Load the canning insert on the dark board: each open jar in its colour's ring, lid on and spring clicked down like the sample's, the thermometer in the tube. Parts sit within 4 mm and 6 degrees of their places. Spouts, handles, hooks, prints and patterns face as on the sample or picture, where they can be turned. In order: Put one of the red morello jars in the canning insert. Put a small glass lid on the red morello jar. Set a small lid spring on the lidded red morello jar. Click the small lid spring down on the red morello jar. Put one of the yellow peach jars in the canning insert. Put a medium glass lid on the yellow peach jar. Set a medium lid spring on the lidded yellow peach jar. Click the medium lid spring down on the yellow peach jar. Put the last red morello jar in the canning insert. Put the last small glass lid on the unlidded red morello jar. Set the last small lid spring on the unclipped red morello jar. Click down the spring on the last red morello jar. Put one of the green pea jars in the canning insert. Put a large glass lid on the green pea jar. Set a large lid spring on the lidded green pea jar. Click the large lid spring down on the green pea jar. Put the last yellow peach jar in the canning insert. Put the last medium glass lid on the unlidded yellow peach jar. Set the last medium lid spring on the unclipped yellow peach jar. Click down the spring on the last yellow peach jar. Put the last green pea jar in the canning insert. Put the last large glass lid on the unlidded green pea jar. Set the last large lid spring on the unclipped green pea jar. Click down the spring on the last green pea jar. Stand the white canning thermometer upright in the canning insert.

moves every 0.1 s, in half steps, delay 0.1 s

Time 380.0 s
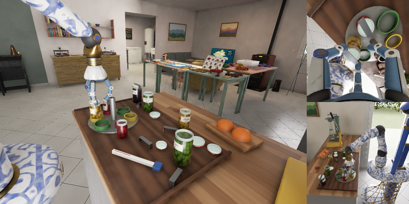C523 R440565406500600500589500454057t500463646i531518646m468519647e403465344

R500508502i498499500m505496499
R500504500
Rm503496499
hold
Rt500502500i501501500m501497500
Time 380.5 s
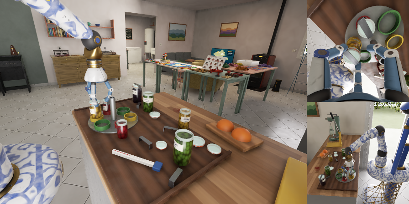C523 R440566406500600500589500454056t500463647i529517646m468519647e403466345

Rt500501500m501498500
Ri501500500m500499500
Rt500499500m499500500
Ri501500500m499501500
Rt500498500i501501500m498501500
Rt500497500i502502500m498501500
Rt500495500i504502500m496502500
Rt500497500i505503500m497501500
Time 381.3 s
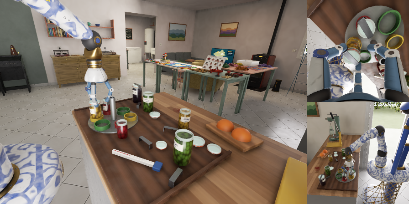C523 R440567406500600500589500454060t500460647i531518646m467521647e403466345

hold
Ri503502500
R500496500
R500478500
R500464500t500503500i498499500m502498500
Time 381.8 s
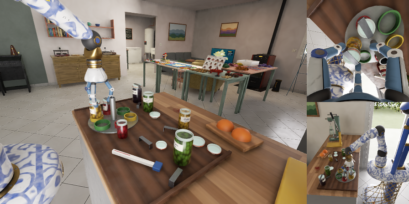C523 R440566406500600500589500454068t500458647i536521646m464522646e403465344

R500472500t500509500i493496500m507495500
R500486500t500512500i490494500m510494500
R496496498t500512500i490494500m510494500
R492500494t500513500i490494500m510494500
R490502494t500512500i490494500m510494500
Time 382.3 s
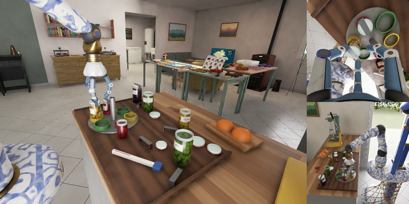C523 R439561406500600500589500454043t500471647i526515646m474515647e403464341

R490502494t500512500i490494500m510494500
R490502494t500506500i491495500m509495500
R490502492t500505500i496498500m505497500
R492500496t500502499m501499499
Rt500505498i496498498m505497497
